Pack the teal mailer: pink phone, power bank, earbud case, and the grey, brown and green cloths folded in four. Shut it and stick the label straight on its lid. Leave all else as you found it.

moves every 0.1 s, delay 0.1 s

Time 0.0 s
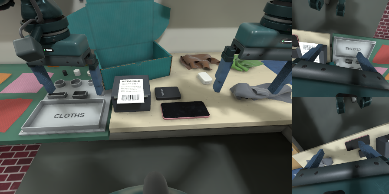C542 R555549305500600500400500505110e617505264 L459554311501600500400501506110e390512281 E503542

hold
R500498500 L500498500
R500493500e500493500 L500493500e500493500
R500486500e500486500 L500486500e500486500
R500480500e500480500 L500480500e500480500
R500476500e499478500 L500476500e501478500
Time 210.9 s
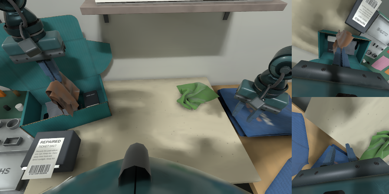C548 R582600312500600500416500554033e632531258 L432568325501600500405501468003e380526271 E497548

L461500513500497500500
L462502511500497500500
L464504508500497500500
L468507503
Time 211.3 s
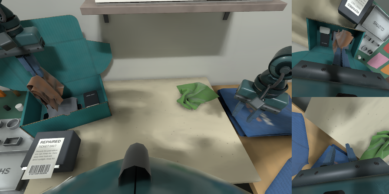C548 R582600312500600500416500554033e632531258 L418568330501600500407501464003e378527267 E497548

L471510499
L475513497
L479515496
L485517496
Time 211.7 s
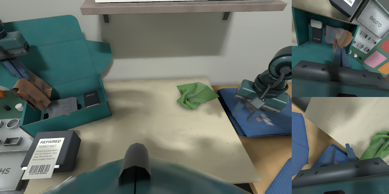C548 R582600312500600500416500554033e632531258 L404573330501600500407501463003e374530261 E497548

L490519497
L496521499
L499522500
L500519500
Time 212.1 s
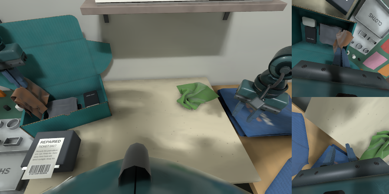C548 R582600312500600500416500554033e632531258 L401581329501600500407501463003e373532259 E497548

L500513500
L500507499
hold
hold
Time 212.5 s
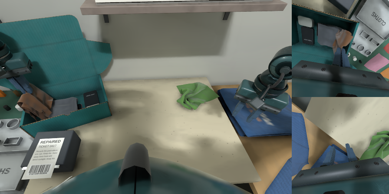C548 R582600312500600500416500554033e632531258 L401586329501600500407501463003e373533259 E497548

hold
hold
hold
hold
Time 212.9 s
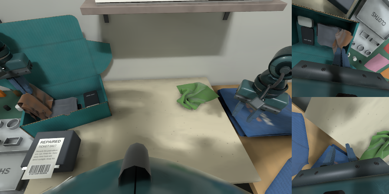C548 R582600312500600500416500554033e632531258 L401586329501600500407501463003e373533259 E497548

hold
hold
hold
hold
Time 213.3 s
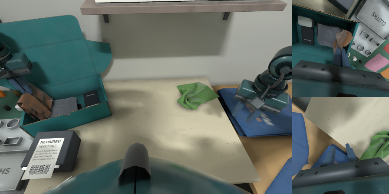C548 R582600312500600500416500554033e632531258 L401586329501600500407501463003e373533259 E497548

hold
hold
hold
L502502501500500501500
L504504502499500503500
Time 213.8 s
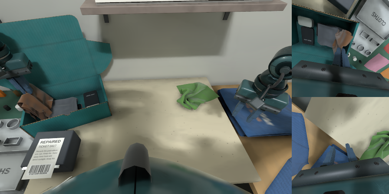C548 R582600312500600500416500554033e632531258 L401586329501600500407501463003e373533259 E497548

L507506504498500504500
L509507505498500505500
L510508504498500506500e507498513
L510508504498500506500e508498514
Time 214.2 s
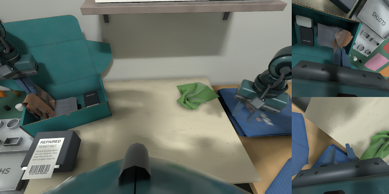C548 R582600312500600500416500554033e632531258 L404588331494600498407494463003e376533264 E497548

L510508504498500505500e509498515
L510508504498500505500
L509508505499500506500
L509509504498500506500
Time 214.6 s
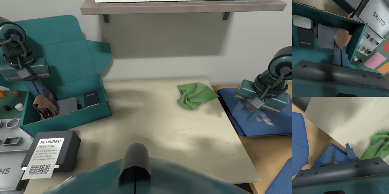C548 R582600312500600500416500554033e632531258 L408592332487599495408486463003e379533270 E497548

L508510504498500506500
L509510504498500505500
L509510503498500505500
L508510503498500506500
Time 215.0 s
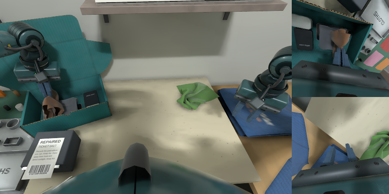C548 R582600312500600500416500554033e632531258 L412596334479597492410477464003e384534276 E497548

L508510503498500506500
L509510504498500506500
L509509504498500505500
L508509503498500505500
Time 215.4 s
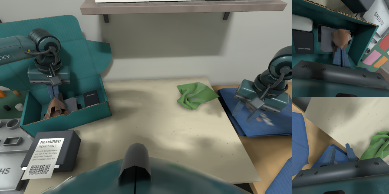C548 R582600312500600500416500554033e632531258 L415600335470595489412468465003e389536282 E497548

L508510503498500506500
L508510503498500506500
L509510504498500506500
L509509504498500505500
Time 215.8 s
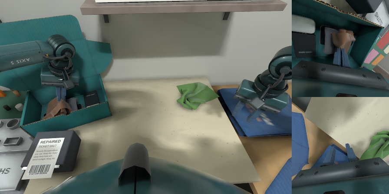C548 R582600312500600500416500554033e632531258 L419604337463592486415460466003e395537287 E497548

L509509503497500505500
L509509503497500506500
L509510504498500506500
L508509504499500506500
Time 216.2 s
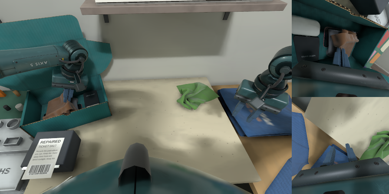C548 R582600312500600500416500554033e632531258 L423608338456588482418452467003e402540292 E497548

L506508503499500504500
L505506502499500503500
hold
hold
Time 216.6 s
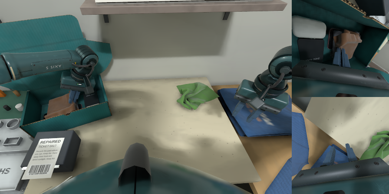C548 R582600312500600500416500554033e632531258 L425611339451585481421447468003e406542294 E497548

hold
L500500500499500500517
hold
hold
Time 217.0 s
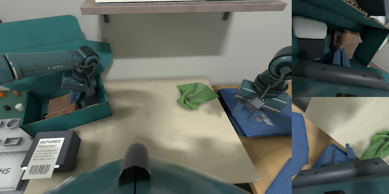C548 R582600312500600500416500554033e632531258 L425611339451585481421447468008e406542294 E497548

hold
hold
hold
L502497501
L504493502501500499500
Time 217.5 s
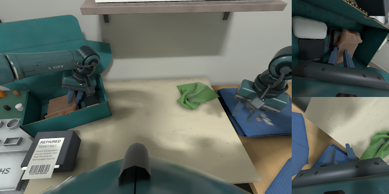C548 R582600312500600500416500554033e632531258 L425611339451585480421447469020e407542295 E497548

L506489503
L507487503501500498500
L507486502501500497500
L506485502502500496500
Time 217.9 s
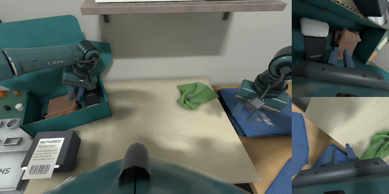C548 R582600312500600500416500554033e632531258 L428606340453586481420450468020e407539295 E497548

L504485501503500493500
L502485500503500491500
L499484498504500488500
L498483497505500486500
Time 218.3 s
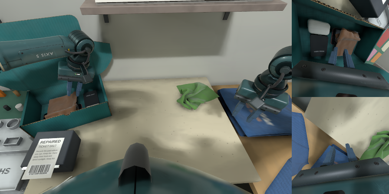C548 R582600312500600500416500554033e632531257 L429599340464592486414462466020e401536291 E497548

L497482496506500485500
L496483496506500484500
L496482497507500484500
L496482497506500485500
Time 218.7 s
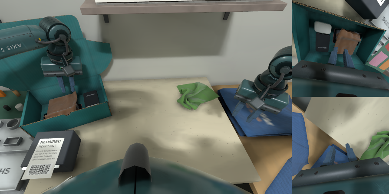C548 R582600312500600500416500554033e632531258 L428592339486599495408485463020e389534282 E497548

L497485497505500487500
L498490498504500490500
L499495499
hold
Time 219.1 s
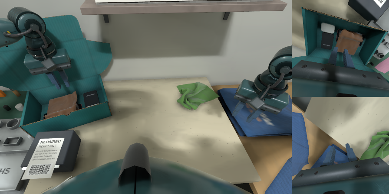C548 R582600312500600500416500554033e632531258 L427587338500600501407500463020e384534276 E497548

hold
hold
R499502508500496500500
R498504517500492500500
R497507527500488500500 L500500500
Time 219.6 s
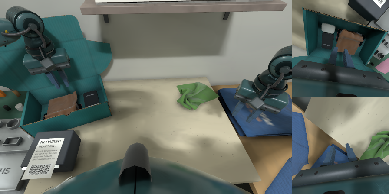C548 R582600314500600500414500551033e631531261 L427587338500600501407500463020e384534276 E497548

R496509534500485500500
R495509538500483500500
R495509539500483501500
R496509538500483501500e482498529
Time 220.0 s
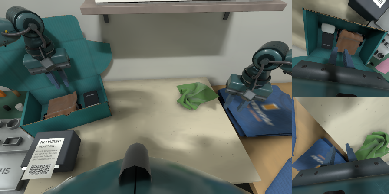C548 R580604328500600499405501531033e624530273 L427587338500600501407500463020e384534276 E497548

R496510538501484500500e480498529
R496510536501485500500
R495511533500486500500
R495512530501487500500
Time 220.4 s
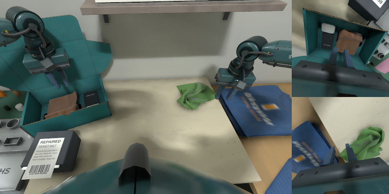C548 R579608343500600499400500509033e616530285 L427587338500600501407500463020e384534276 E497548

R495513527501488500500
R496513524501490500500
R496514521500492500500
R497514517500494500500
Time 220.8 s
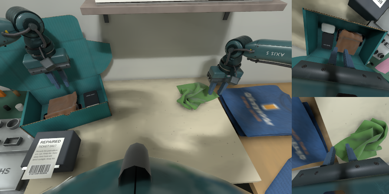C548 R577613353500600499400500494033e610533291 L427587338500600501407500463020e384534276 E497548

R498513513501495500500
R499513509
R499513505
R499511503500500500500
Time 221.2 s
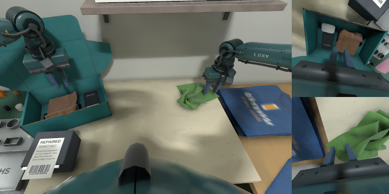C548 R576619359500600500401500487033e604538295 L427587338500600501407500463020e384534276 E497548

R500507502
R500504501
hold
R500500500
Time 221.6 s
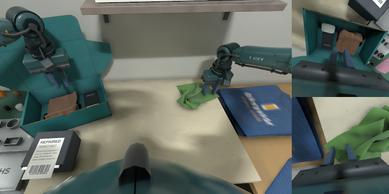C548 R576622360500600500401500487033e603539296 L427587338500600501407500463020e384534276 E497548

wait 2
R500501500
R500502500
R500503500
R500503500
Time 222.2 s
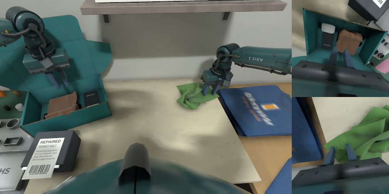C548 R576623360500600500401500487033e603539296 L427587338500600501407500463020e384534276 E497548

R500504500
hold
R500504497500502500500
R500504494500505500500
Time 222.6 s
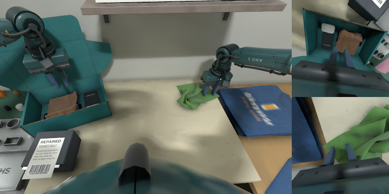C548 R576623360500600500401500488033e603539296 L427587338500600501407500463020e384534276 E497548

R501503489499510500500
R501503485499514500500
R501503482500516500500
R500504481500517500500
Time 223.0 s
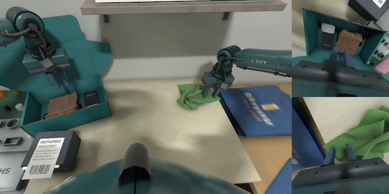C548 R576623355501600501400501505033e607538293 L427587338500600501407500463020e384534276 E497548

R499504481499518501500
R499504481499518500500
R499504481499518500500
R498504480499518500500
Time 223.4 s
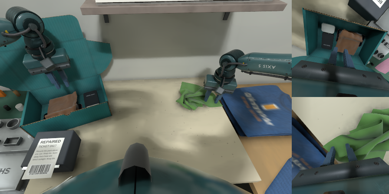C548 R575623348500600501405500530033e611537290 L427587338500600501407500463020e384534276 E497548

R497504480499518500500
R496504479499517500500
R496503479499517501500
R496504480499518501500
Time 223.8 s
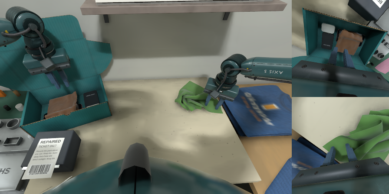C548 R574623341501600500413500550033e614536287 L427587338500600501407500463020e384534276 E497548

R495504480500518500500
R494503480500518500500
R493503479499518500500
R492504480499518500500
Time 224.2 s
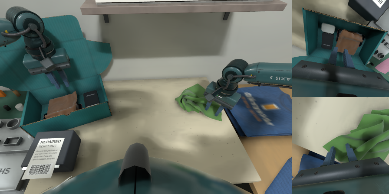C548 R571623333500600500431500572033e618536283 L427587338500600501407500463020e384534276 E497548

R491503480500517500500
R491503480500517501500
R490504480499518501500
R488504481499518500500
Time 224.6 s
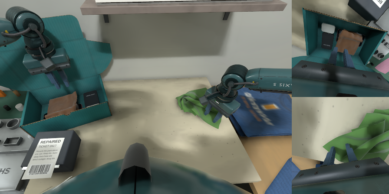C548 R568623326500600501448499585033e619536281 L427587338500600501407500463020e384534276 E497548

R487503481500518500500
R486503482500518500500
R486503483500518501500
R484503484500517501500
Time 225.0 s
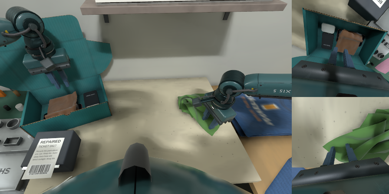C548 R563623319501600500471500596033e620537281 L427587338500600501407500463020e384534276 E497548

R483503485500517500500
R482503486500518500500
R482503488500518500500
R483503489500516500500
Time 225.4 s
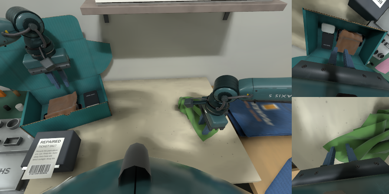C548 R555622313500600500498500600033e617539283 L427587338500600501407500463020e384534276 E497548

R486503492500512500500
R490503495500508501500
hold
hold
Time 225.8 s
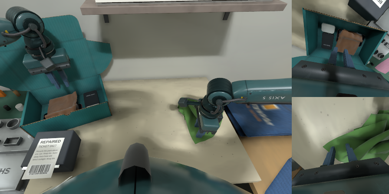C548 R551622311500600500510500599033e616539285 L427587338500600501407500463020e384534276 E497548

hold
R498503498500502500500
R495503497500504500500
R490502496500508500500
R485503494500512500500
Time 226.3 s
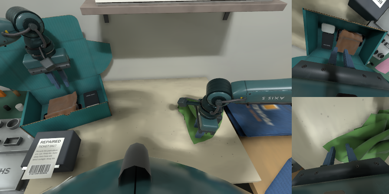C548 R550622310500600500514500599033e615540286 L427587338500600501407500463020e384534276 E497548

R481503493500516500500
R478503492500517500500
R476503494501518500500
R476502495500518500500
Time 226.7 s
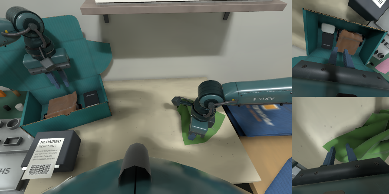C548 R543622308500600500533500595033e611541290 L427587338500600501407500463020e384534276 E497548

R475503495500518500500
R474503497500518500500
R474503497500518500500
R474503498500518500500
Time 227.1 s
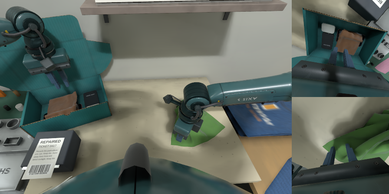C548 R532622306500600500558500582033e601545297 L427587338500600501407500463020e384534276 E497548

R474502500501517500500
R474502500501517500500
R473503501500516500500
R474503502500515500500
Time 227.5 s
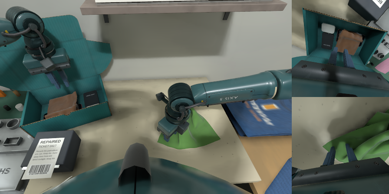C548 R521622306500600500576500565033e592548301 L427587338500600501407500463020e384534276 E497548

R474503503500515500500
R474502503500515500500
R474502503500514500500
R475502504501513500500
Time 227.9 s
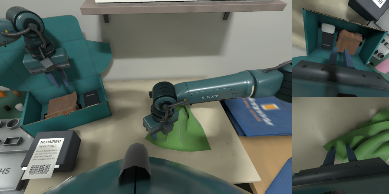C548 R511622307500600500588500548033e583551305 L427587338500600501407500463020e384534276 E497548

R479503504501510500500
R485503503500507500500
R492503501500505500500
hold
